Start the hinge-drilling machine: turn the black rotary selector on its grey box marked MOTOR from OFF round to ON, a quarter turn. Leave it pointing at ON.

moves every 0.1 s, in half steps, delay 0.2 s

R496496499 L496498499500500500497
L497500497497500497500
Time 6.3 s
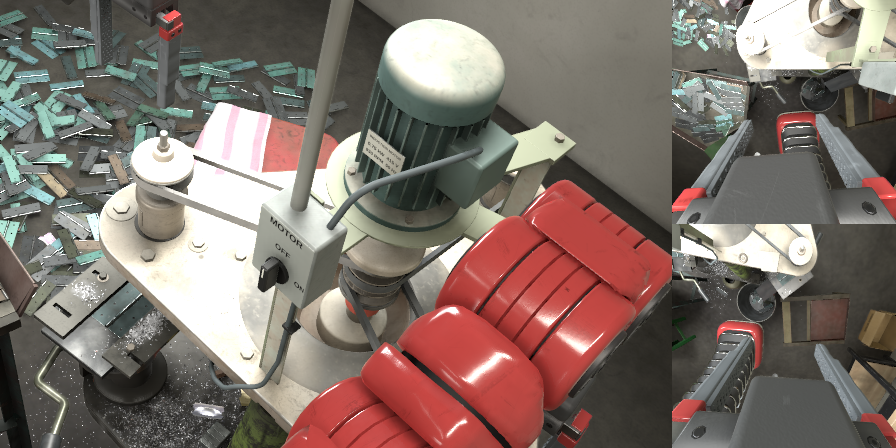C550 R556667332500600500580500439080e522604296 L474674435500600500580500439080e434609405

L501500496494500492497
R497498500 L504500495486498483500e477504525
L508500496478498473497e468500538
L510500495472496468500e451512545
L510500495470496464500e446518549
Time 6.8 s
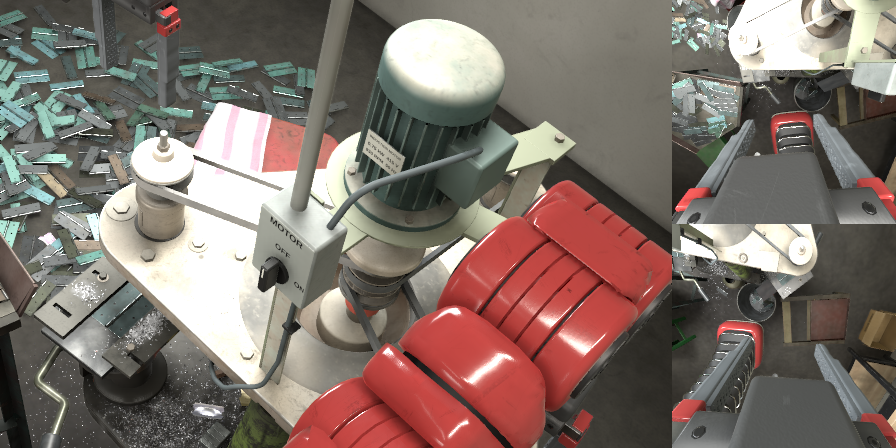C550 R556667332500600500580500439080e522604296 L475674434506600495580492440071e433610407

L509502492471496463500e440526546
L508500494474496460495e431524544
Re504500508 L508498494477496459500e428542539
Re503500505 L506498492478494458497e428558533
L502500491481494458500e423570526
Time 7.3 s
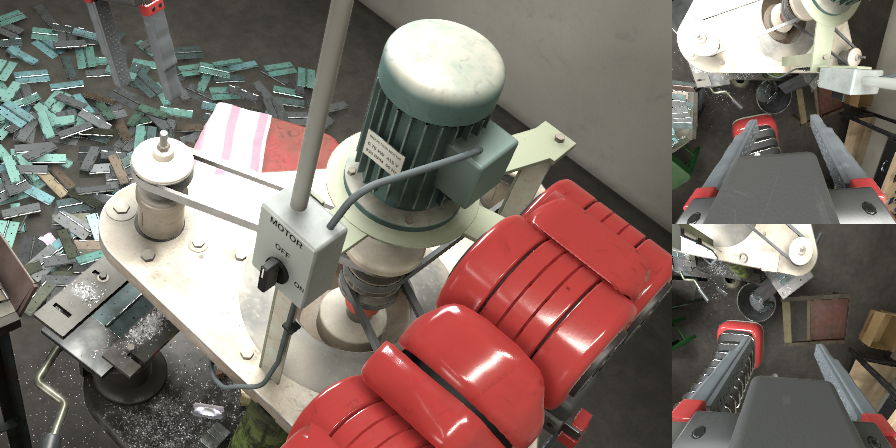C550 R556667332500600500580500439080e522604296 L478675433532592475575460447067e420614416

Re500494506 L502502488483492455500e417574514
Re502496507 L499508486489492454500e418590498
L496508481493490455495
L495512478501490459500
L495514475507488464500
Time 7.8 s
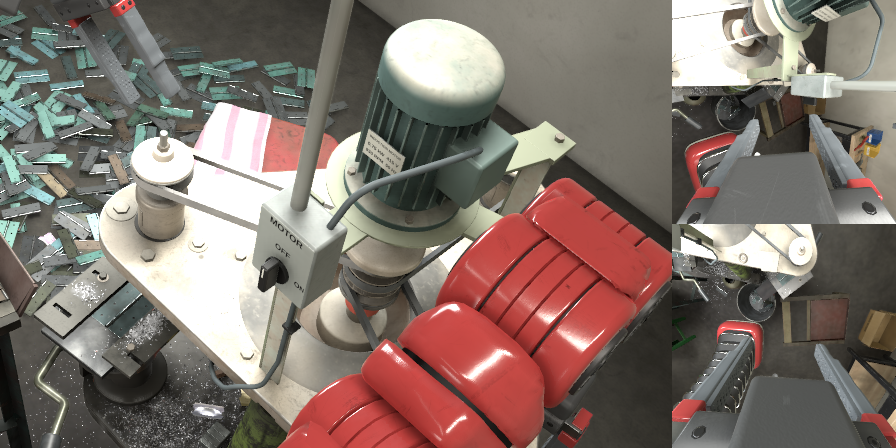C550 R556666332500600500580500439080e522604296 L479676432557576467562435456064e403628421

L499504476511488468497e486594423
L508490481516490475500e527578415
L504496483514490483500e560570414
L500510484512488489500e572562414
R498498499 L496522481509488492500e561550421
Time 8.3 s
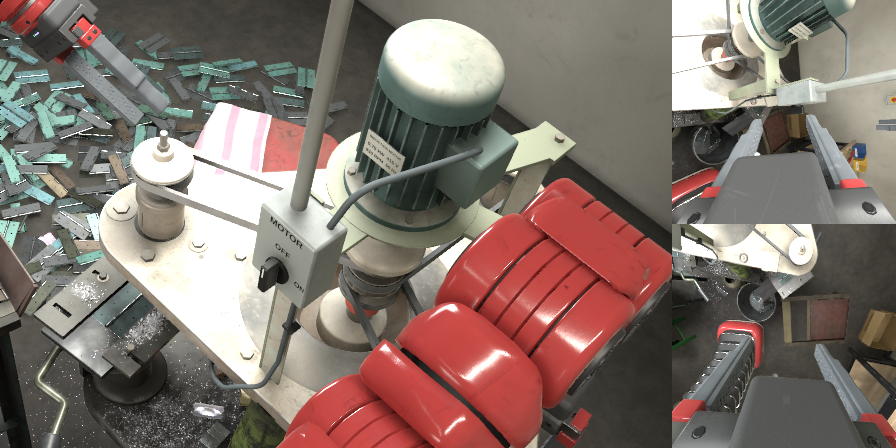C550 R556666332500600500579500439080e522604296 L480678427578559478545423455056e396650406

L497522476512490492497e561544418
L499524467518488494500e564532402
L504530461524484494500
R496498499 L509536452528482495500
L514538449534480497495e550560370
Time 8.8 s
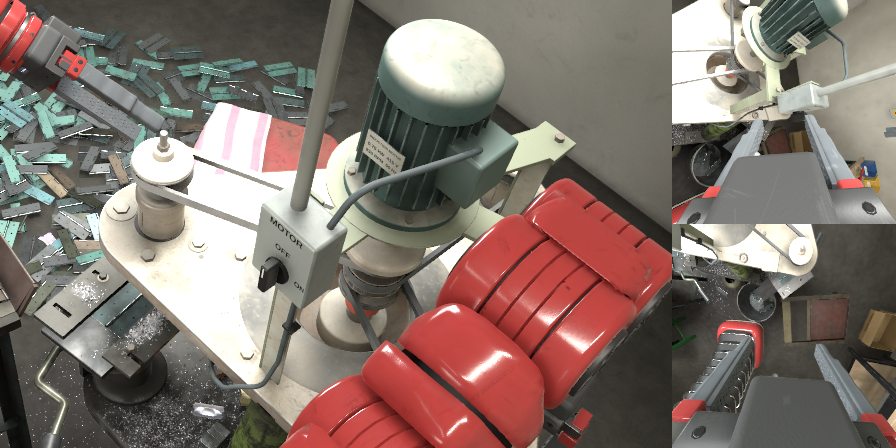C550 R556667332500600500580500439080e522604296 L479682423584554491544424452053e411661387

L520536446538480501500
L522532446541480501497
L525528445543480502500
L530526446541480504497
L534524448541480504500
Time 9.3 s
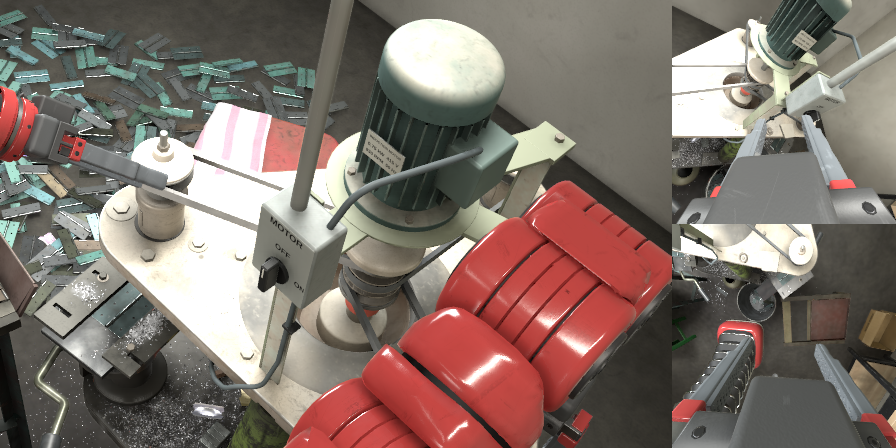C550 R556667332499600500580500439080e522605297 L482691413584551517551436443045e421673359

L538522449541480504500
L541522451543482502500
L544518454544482501500
L547520453544484501500
L549520455544484501500
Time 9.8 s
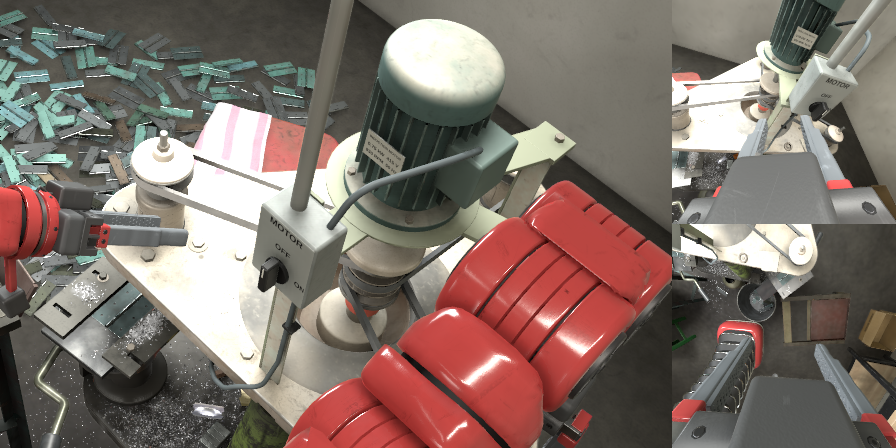C550 R556667332500600500580500439080e522605297 L489698403577546544563456436042e419685332

L551516462545486499500
L555512463544488498500
L549506470537492497500e514502459
L542496475529498496500e514500478
L521502491523496498500e512498489
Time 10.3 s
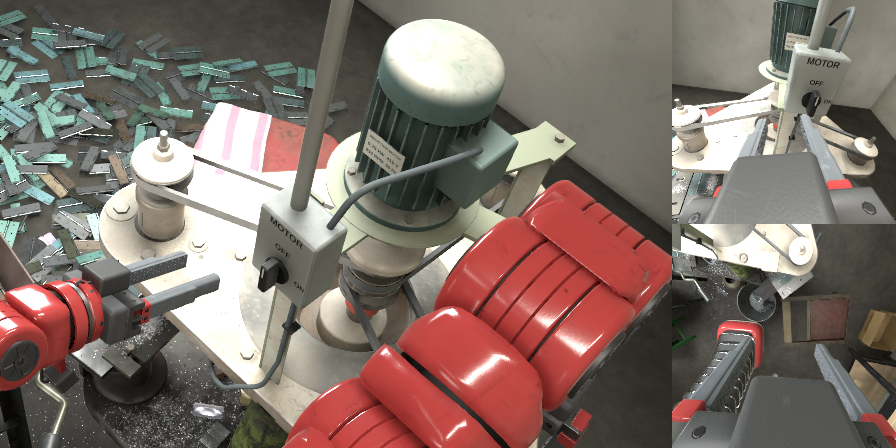C550 R556667332500600500580500439080e522605297 L497705397570533563571476434042e417690315

L511508496521496500500e516486490
L527506484517502499500e517488496
L539502475517508499500e507526511
L540498481518506497500e494566529
L527496496522502495500e485586545
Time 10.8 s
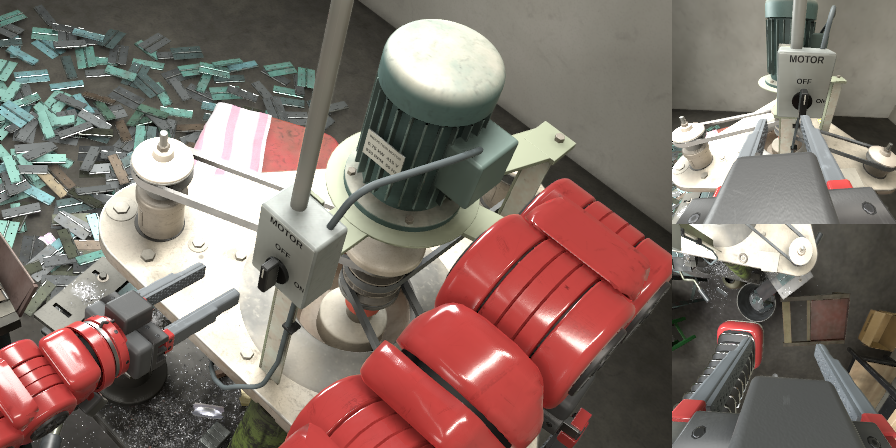C550 R556666332500600500580500439080e522604297 L502706395567520571574487434042e420688311

R497498500 L523492509525498492500e487584562
L527492515528500492500
L529490522525500492500
L529488530516500493500
L524492531
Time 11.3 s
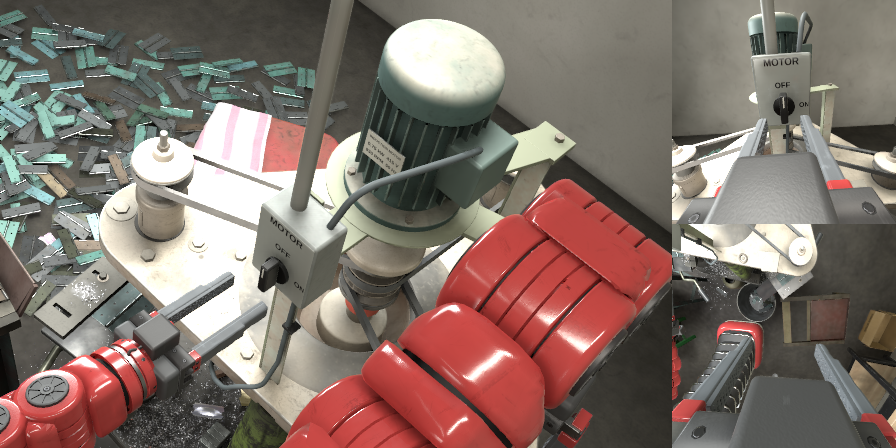C550 R556667332500600500580500439080e522604297 L511707393570505571572498430042e418704320

L520496522
L511496515
hold
R494496500
hold
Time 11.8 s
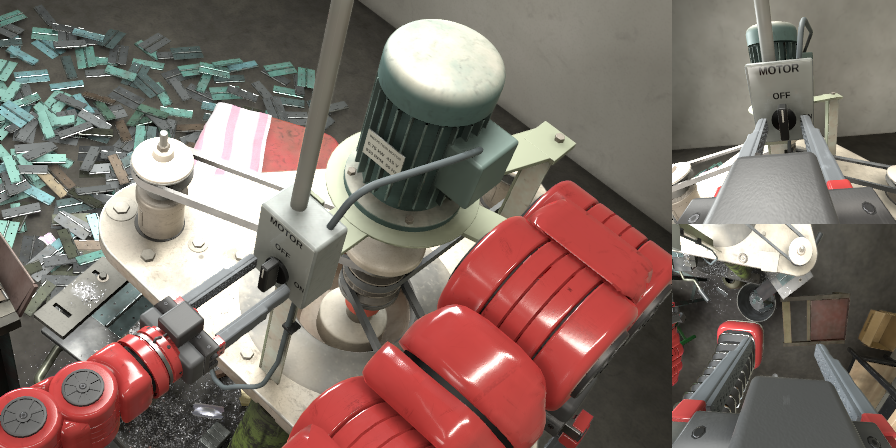C550 R556667332500600500580500439080e522604296 L516706399570499572572500430042e421707331

hold
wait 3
L496496499
L494494498
hold
hold
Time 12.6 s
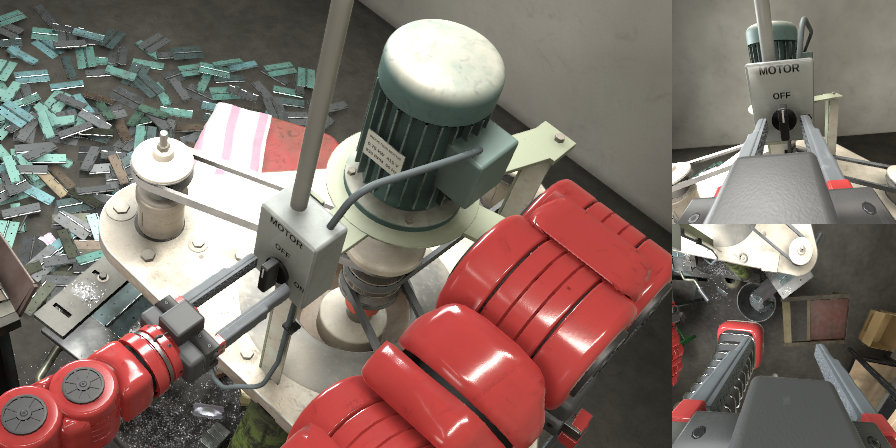C550 R556667332500600500580500439080e522604297 L516706399570500572572500430042e421707331

hold
L500498500500498500479
L502500501500498500460
L502500501
hold
hold
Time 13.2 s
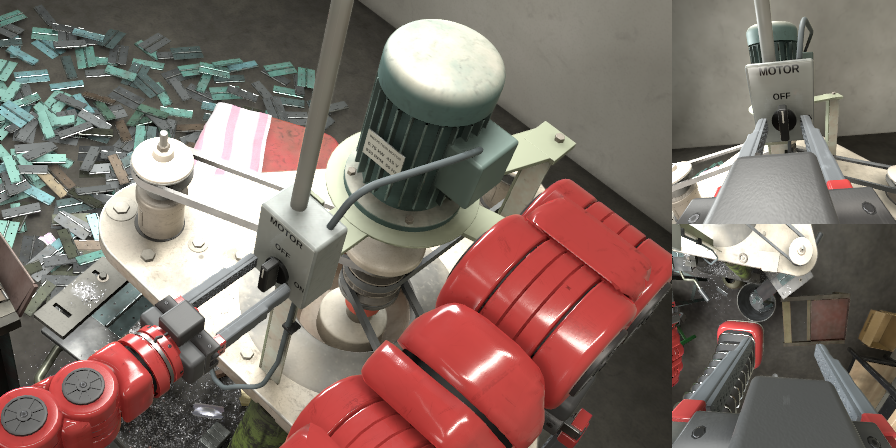C550 R556666332500600500580500439080e522604297 L516706399569500572572500431040e422707330

hold
hold
L497498500503500505500
L497498500517500520500
L497498500537500539500
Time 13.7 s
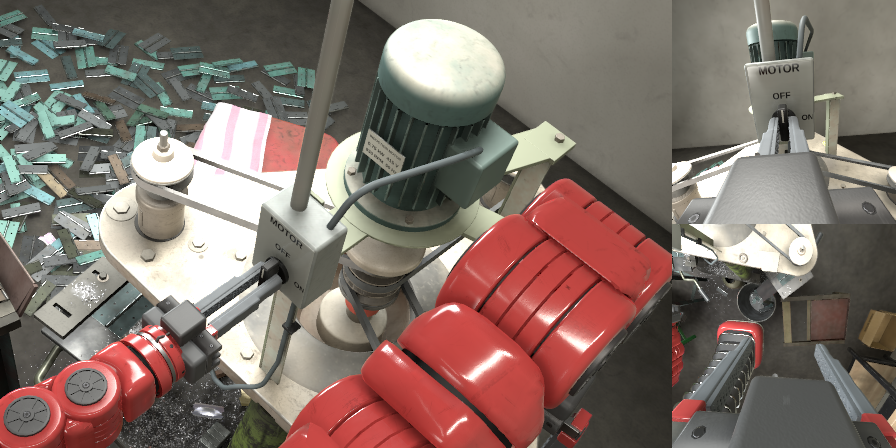C550 R556666332500600500580500439080e522604297 L516706399569500572572500431011e422707331

L497498500561498564500
L497498500578498581500
L497498500589498593500
L497498500590498595500
L497498500589498593500
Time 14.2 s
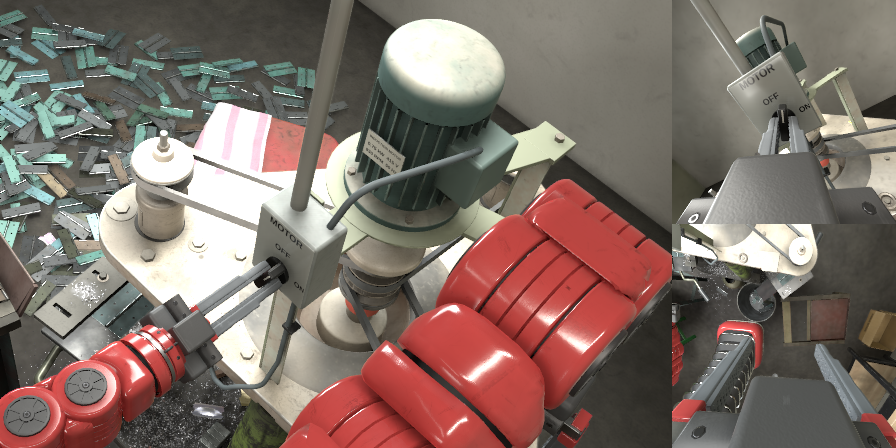C550 R556666332500600500580500439080e522604297 L516706399569500572562551441011e422706330

L497498500584498589500
L497498500572498576500
L497498500557498559500
L497498500534498537500
hold
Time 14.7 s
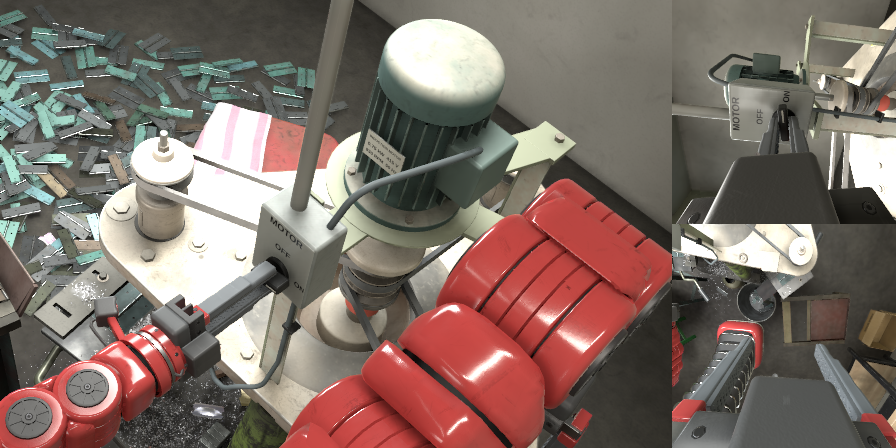C550 R556667332500600500580500439080e522604297 L516706399569500572510599491011e423705329

hold
hold
hold
hold
L497498500502500501529
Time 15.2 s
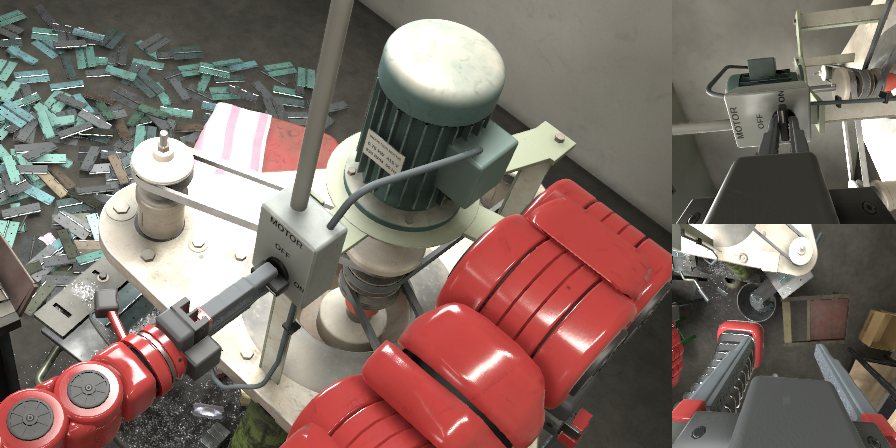C550 R556667332500600500580500439080e522604297 L516706399569500572499600501011e423705328

hold
hold
hold
hold
hold
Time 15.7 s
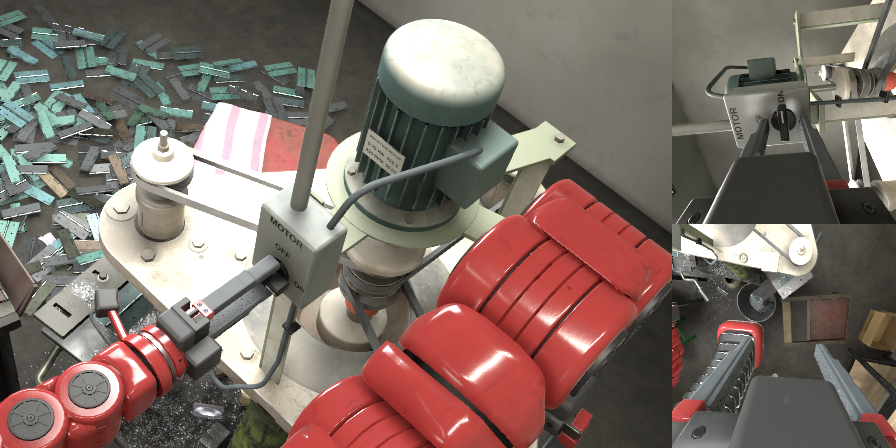C550 R556667332500600500580500439080e522604297 L516706399569500572499600501040e423705328

L489496491
L477496478e488498471
L460498458
L443496444
L436494436
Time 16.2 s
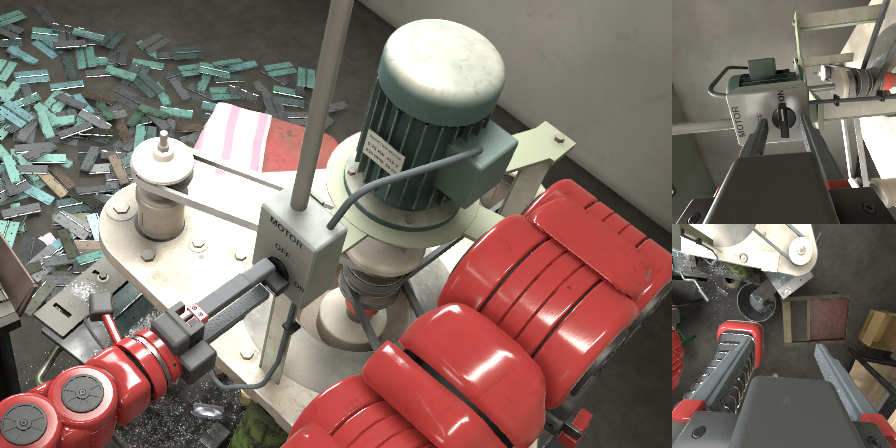C550 R556667332500600500580500439080e522604297 L515706398569500572499600501040e422705326

L439496438
L455496454
R497498500 L474498475
hold
hold
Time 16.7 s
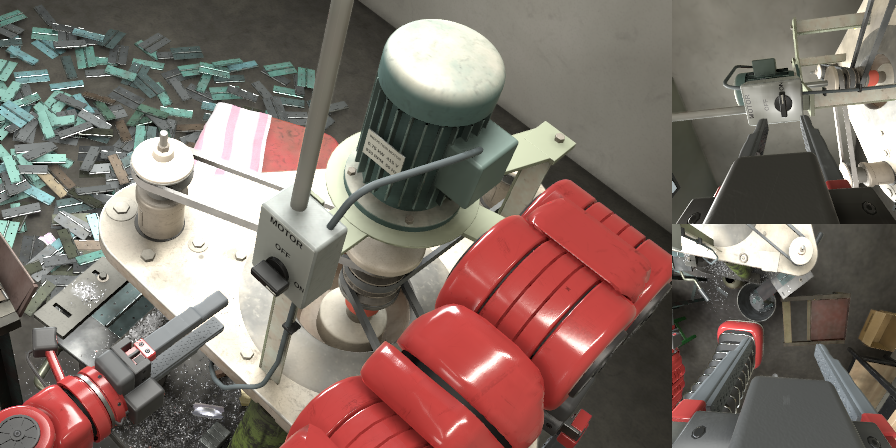C550 R556666332500600500580500439080e522604297 L503706385569501572498600501040e412705312

hold
L497496497
hold
hold
hold
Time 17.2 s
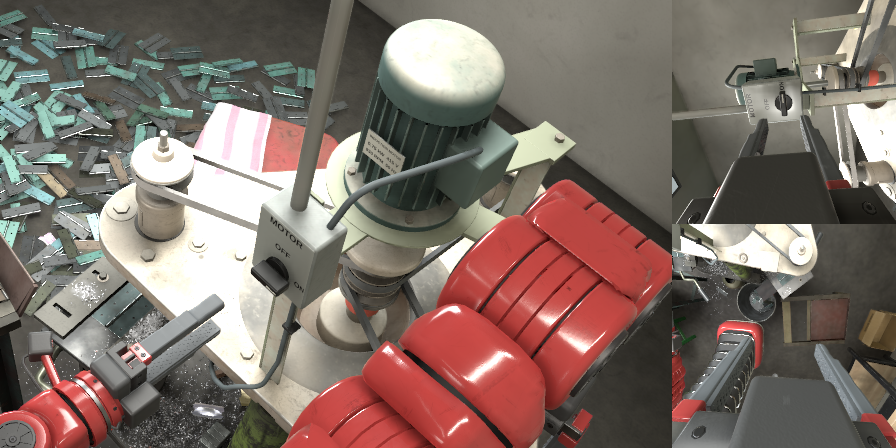C550 R556667332500600500580500439080e522604297 L502706385569500572499600501040e410706312

hold
hold
hold
hold
hold
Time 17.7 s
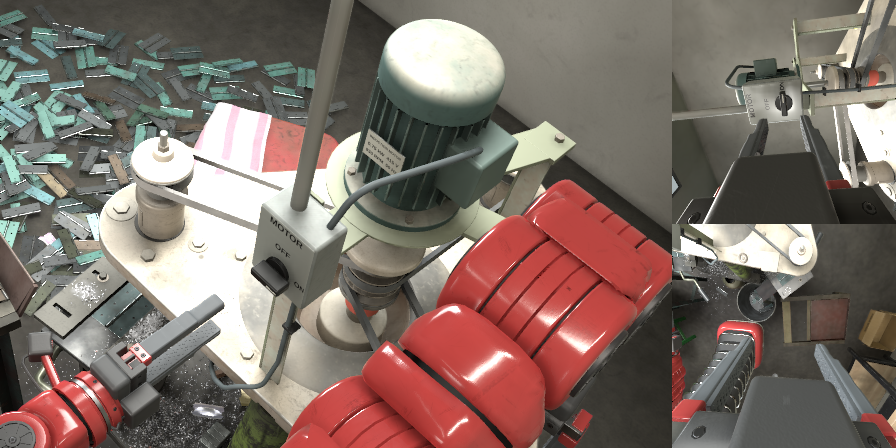C550 R556667332500600500580500439080e522604297 L502706385569500572499600501040e410706312

hold
hold
hold
hold
hold
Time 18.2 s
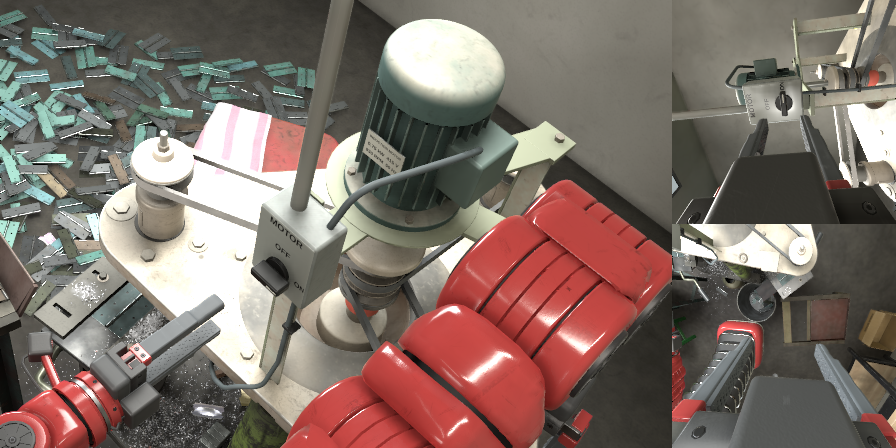C550 R556667332500600500580500439080e522604297 L502706384569500572499600501040e410706312

hold
hold
hold
hold
hold
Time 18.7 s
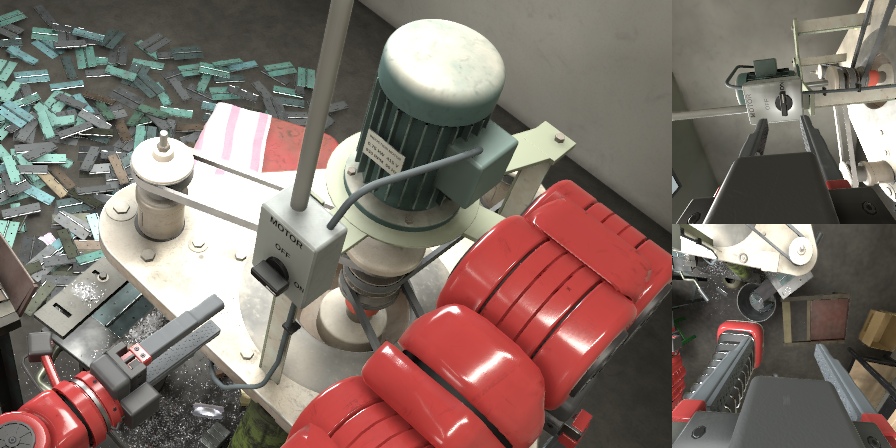C550 R556667332500600500580500439080e522604297 L502706384569500572499600501040e410706312

hold
hold
hold
hold
hold
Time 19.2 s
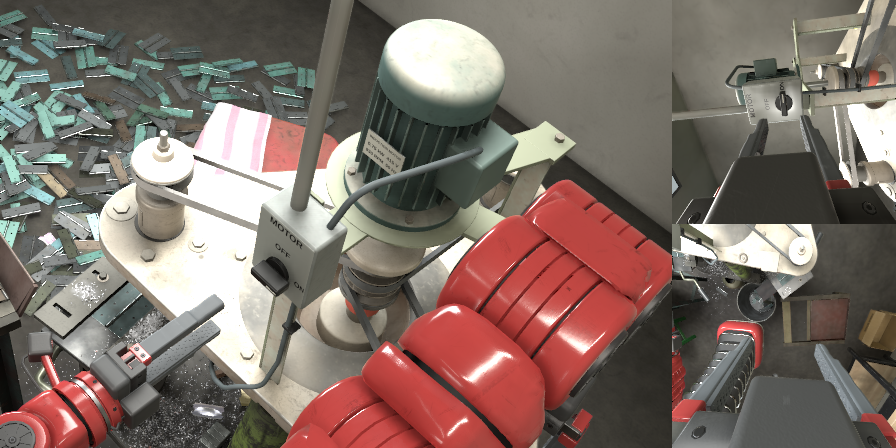C550 R556667332500600500580500439080e522604297 L502706384569500572499600501040e410706312

done
